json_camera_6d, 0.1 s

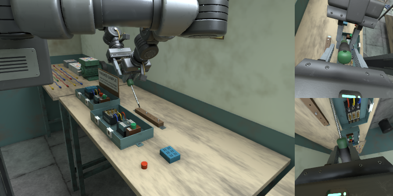R -81 -83 860, -37 48 79, -85 18 -50, 31. L -92 -111 871, 36 89 -29, -85 18 -50, 58. Camera 1272, 2 -93 -36
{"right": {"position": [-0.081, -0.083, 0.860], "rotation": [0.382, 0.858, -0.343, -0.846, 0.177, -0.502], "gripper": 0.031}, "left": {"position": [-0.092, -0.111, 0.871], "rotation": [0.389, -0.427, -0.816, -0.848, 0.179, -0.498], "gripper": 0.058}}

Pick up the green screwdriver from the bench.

{"right": {"position": [-0.081, -0.084, 0.860], "rotation": [0.382, 0.858, -0.343, -0.847, 0.177, -0.502], "gripper": 0.000}, "left": {"position": [-0.092, -0.111, 0.871], "rotation": [0.389, -0.427, -0.816, -0.849, 0.179, -0.498], "gripper": 0.020}}
